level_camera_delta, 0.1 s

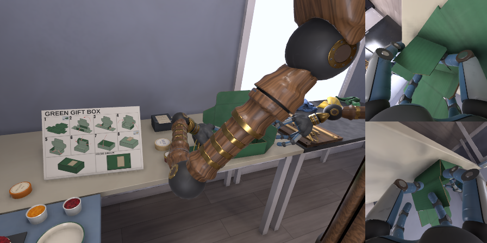R 544 537 988, -79 59 20, -62 -76 -19, 24, tips 0 -22 179, 70 0 179, 0 22 178, -79 0 179. L 225 580 935, 78 58 23, -56 82 -15, 56, tips 0 46 177, 85 1 184, 0 -30 179, -102 -2 181. Base. Camera 632, 2 44 90, 100 -4 0

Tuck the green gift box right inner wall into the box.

R470496491500500500501t500501500i501500500m500501501r500500500 L501506499499500499518t500519504i492499500m500500500r505499501 B500500500
